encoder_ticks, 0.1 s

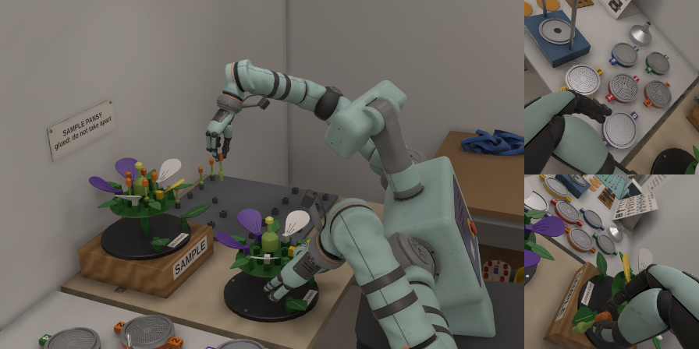R joints 124 71 -67 87 144 -91 14, 596 -144 1029, 1 -1 -100, 47 88 0, 3, tips 13 27 105, 13 50 106, 6 37 58. L joints 159 147 -77 134 -99 123 -108, 330 352 1038, 36 -80 -48, -52 -60 62, 81, tips 13 10 103, 18 -89 104, 3 -89 105. Torso joints 75. Base. Camera 119 1372 1680, 22 -89 -41, -97 -23 -3
3465,2856,1287,3033,3682,1016,2211,3,13,27,105,13,50,106,6,37,58,3861,3719,1172,3569,921,3447,815,81,13,10,103,18,-89,104,3,-89,105,75,0,0,2048

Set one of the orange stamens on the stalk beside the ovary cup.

3469,2809,1303,3070,3727,1017,2180,0,14,32,103,14,46,104,5,37,57,3861,3722,1166,3572,920,3443,815,81,13,10,103,18,-89,104,3,-89,105,76,0,0,2048
